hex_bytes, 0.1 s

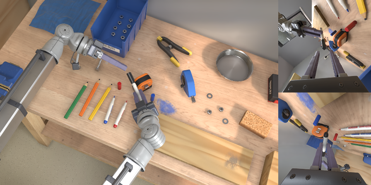R 52 1059 507, -17 51 84, -88 30 -36, 12. L -5 1012 593, 89 31 -34, -6 81 59, 36. Camera 1162, 5 90 44, 100 -5 0

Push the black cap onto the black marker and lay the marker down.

87282F7CC85788D897FED81B83B7C87C77FF88C8E5
